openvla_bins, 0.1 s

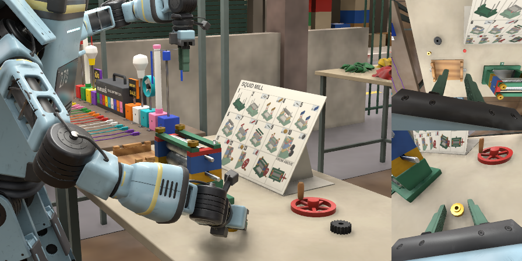R 85 222 1365, 29 33 90, 94 7 -33, 50. L -38 -208 1884, 2 97 22, 28 21 -94, 38. Base. Camera 544, -2 -97 -23

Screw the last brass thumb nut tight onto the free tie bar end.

128 128 128 128 128 128 27 128 128 128 128 128 128 88 128 128 128
